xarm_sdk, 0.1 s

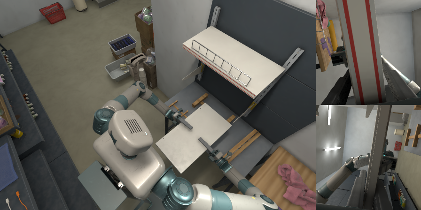R 479 -134 186, 12 99 12, 1 12 -99, 13. L 488 -49 195, -11 -95 30, 4 30 95, 65. Base. Camera 15 -234 1343, 35 38 -86, 69 -72 -4
right.set_servo_cartesian([479.4, -133.6, 185.6, -82.9, 0.0, -6.7])
right.set_gripper_position(87)
left.set_servo_cartesian([487.7, -48.6, 194.8, 72.3, 0.2, -6.9])
left.set_gripper_position(433)
base.move(0.0, 0.0, 0.0)

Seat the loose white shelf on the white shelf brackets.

right.set_servo_cartesian([479.0, -133.0, 189.1, -80.5, 0.0, -6.6])
right.set_gripper_position(1)
left.set_servo_cartesian([487.5, -47.9, 194.8, 72.3, 0.3, -6.4])
left.set_gripper_position(168)
